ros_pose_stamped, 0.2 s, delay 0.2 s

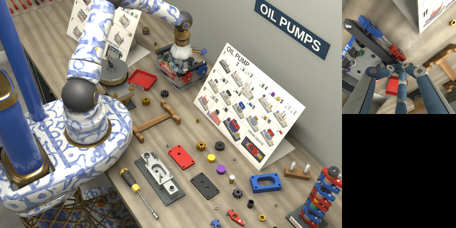R 550 144 116, 0 1 -100, -97 -26 0, 1, tips 0 -10 145, 5 -4 142, 4 7 140. Base. Camera -187 -869 1236, 37 55 -74, 83 -56 1
pose: {position: {x: 0.5501, y: 0.1441, z: 0.1158}, orientation: {x: -0.793, y: 0.610, z: 0.003, w: 0.001}}
gripper: {position: 0.0006}
thumb: {thumb_x: 0.0000, thumb_y: -0.0101, thumb_z: 0.1448}
index: {index_x: 0.0048, index_y: -0.0042, index_z: 0.1418}
middle: {middle_x: 0.0042, middle_y: 0.0073, middle_z: 0.1397}
base: {forward: 0.0000, left: 0.0000, turn_left: 0.000}

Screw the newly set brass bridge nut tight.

pose: {position: {x: 0.5477, y: 0.1484, z: 0.1149}, orientation: {x: -0.767, y: 0.642, z: 0.005, w: 0.000}}
gripper: {position: 0.0023}
thumb: {thumb_x: 0.0000, thumb_y: -0.0117, thumb_z: 0.1454}
index: {index_x: 0.0058, index_y: 0.0034, index_z: 0.1452}
middle: {middle_x: -0.0037, middle_y: 0.0023, middle_z: 0.1454}
base: {forward: -0.0001, left: 0.0001, turn_left: 0.001}
